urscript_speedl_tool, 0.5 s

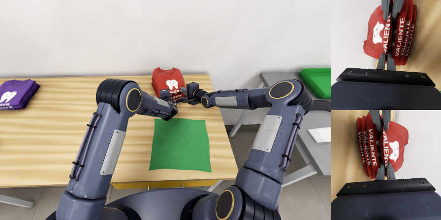R 98 656 657, -50 45 74, -15 -89 44, 7. L -4 657 625, -7 46 89, 15 88 -44, 5. Base. Head -6 52. Camera 1556, 0 79 61, 100 0 0

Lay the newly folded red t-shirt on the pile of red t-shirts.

speedl(in_tool([0.004, -0.004, -0.004, -0.01, 0.11, -0.07]), a=5) # right
rq_move(242) # right
speedl(in_tool([0.002, 0.012, -0.020, 0.05, -0.11, -0.06]), a=5) # left
rq_move(244) # left
set_base([0.000, 0.000, 0.000])
set_head([0.00, 0.00])
